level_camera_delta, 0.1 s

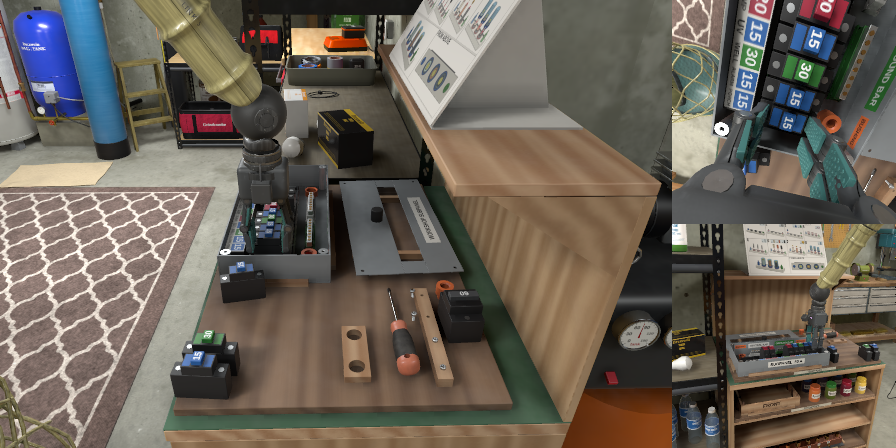R -118 465 749, 0 100 1, 100 0 2, 50. Camera 558, 0 50 86, 100 -1 0

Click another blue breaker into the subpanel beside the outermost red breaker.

R500500500499500500506
